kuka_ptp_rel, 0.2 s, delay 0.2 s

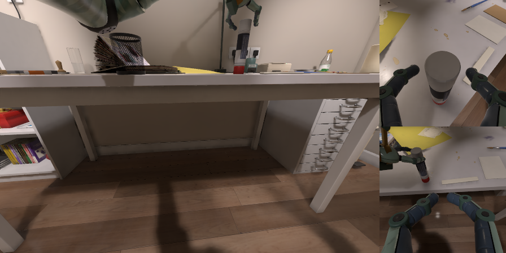R joints 105 22 -39 110 67 -90 122, 467 20 964, 61 61 -50, 71 -71 0, 7, tips 0 -9 97, 0 9 97. L joints 113 62 -73 115 -125 71 -37, 550 210 875, 87 -3 -50, -4 -100 0, 46, tips 0 28 97, 0 -28 97. Torso joints 90. Head 39 23. Camera 119 59 756, 72 58 -39, 63 -78 0

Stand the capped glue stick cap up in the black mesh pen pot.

L: GRIP(31.7)
L: SET_thumb({thumb_x 0.0, thumb_y -5.1, thumb_z 0.0})
L: SET_index({index_x 0.0, index_y 2.6, index_z 0.0})
